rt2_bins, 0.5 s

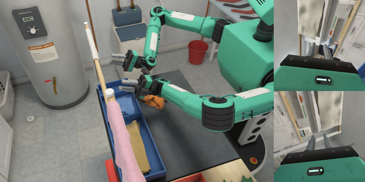R 717 -229 249, 92 -1 40, -40 2 92, 29. L 715 -19 251, 92 0 40, 40 -1 -92, 29. Base. Camera 828 675 923, -17 -68 -71, -96 29 -5

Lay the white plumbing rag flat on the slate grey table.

0 138 125 143 128 77 128 187 138 130 143 127 78 128 187 128 128 128
